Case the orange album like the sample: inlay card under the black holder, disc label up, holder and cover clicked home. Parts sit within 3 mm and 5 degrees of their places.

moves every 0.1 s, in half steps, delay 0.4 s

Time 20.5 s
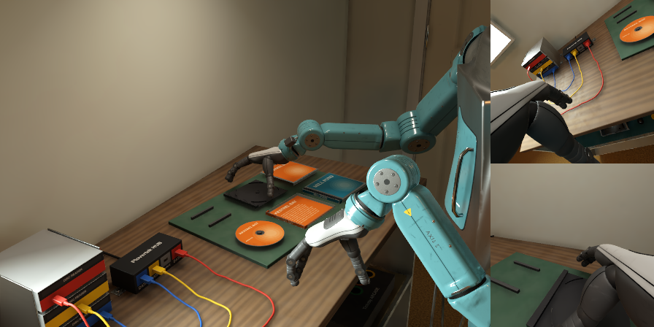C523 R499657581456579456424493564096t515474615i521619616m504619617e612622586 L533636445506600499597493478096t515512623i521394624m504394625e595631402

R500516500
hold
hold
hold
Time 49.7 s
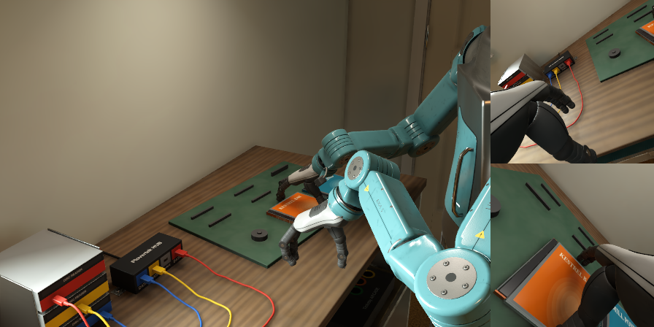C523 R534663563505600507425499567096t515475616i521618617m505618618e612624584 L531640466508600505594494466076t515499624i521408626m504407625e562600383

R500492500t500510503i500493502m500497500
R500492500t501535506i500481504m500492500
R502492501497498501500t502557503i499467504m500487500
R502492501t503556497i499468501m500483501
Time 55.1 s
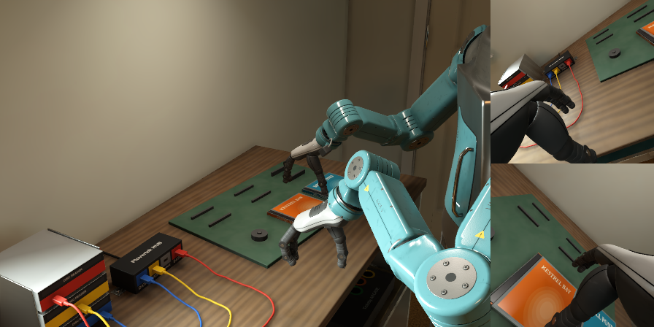C523 R537642563503600503425500566096t515486622i521608623m504608624e609620587 L531640466508600505594494466076t515499624i521408626m504407625e562600383

R540446499e461368570
R535452496499502497500e471396544
R521476498e485446517
Re496482505
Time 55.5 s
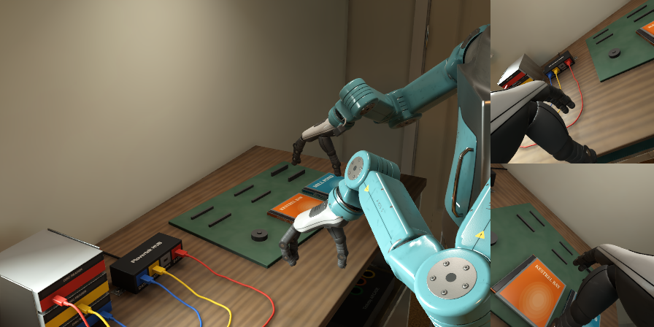C523 R545630561502600504424499565096t515485621i521609623m504609624e601602602 L531640466508600505594494466076t515499624i521408626m504407625e562600383

hold
hold
hold
hold
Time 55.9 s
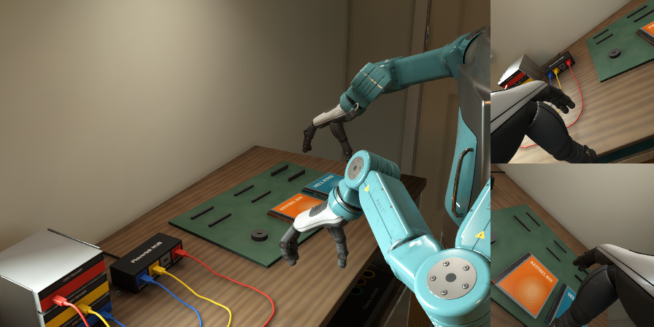C523 R549625561503600504424500565096t515485621i521609623m504609624e598588607 L531640466508600505594494466076t515499624i521408626m504407625e562600383

hold
hold
hold
hold
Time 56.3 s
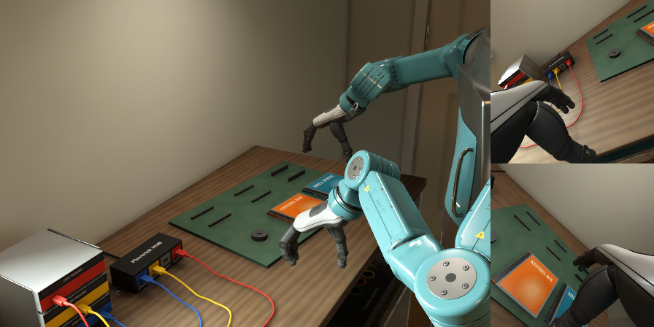C523 R549625561504600504424500565096t515485621i521609623m504609624e598588607 L531640466508600505594494466076t515499624i521408626m504407625e562600383

hold
hold
hold
hold
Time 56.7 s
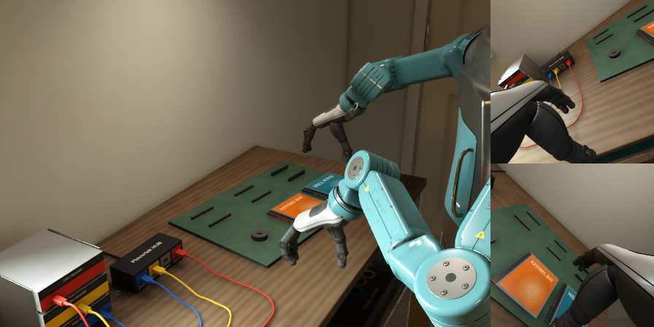C523 R549625561504600504424500565096t515485621i521609623m504609624e598588607 L531640466508600505594494466076t515499624i521408626m504407625e562600383

done
